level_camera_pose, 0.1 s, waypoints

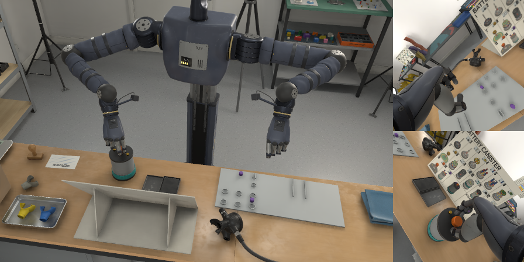R -272 970 991, -1 100 0, 30 0 -95, 34, tips 15 22 124, 24 70 125, 6 71 126, -9 40 61, -21 40 55. L 288 877 890, 0 100 0, 27 0 96, 15, tips 17 -26 107, 17 -68 108, 6 -43 74, -10 -41 66, -22 -39 60. Base. Camera 1112, 2 66 75, 100 -3 0
R432743498499600500530500405034t500500500i500500500m500500500r500500500l500500500 L572719473500600500527500596015t500500500i500500500m500500500r500500500l500500500 B500500500

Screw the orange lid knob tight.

R432742497500600500571500429034i500501500m500501500r500500502l500500502 L572719473500600500527500596014i500499501l500500499
